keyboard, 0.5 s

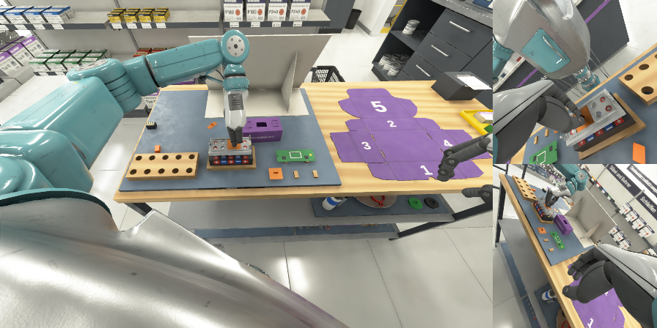R 375 268 148, 0 100 0, -45 0 89, 22, tips 15 28 124, 23 65 125, 6 65 125. L -35 378 345, -2 100 -2, -15 2 99, 0, tips 15 -39 124, 17 -55 125, 6 -44 66. Base. Camera 478, 0 82 57, 100 0 0

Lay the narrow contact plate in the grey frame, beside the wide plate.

R> x1 L> a3 r11 w1 q2 z6 thumb 0 6 0 index 0 -3 0 middle 0 -1 4
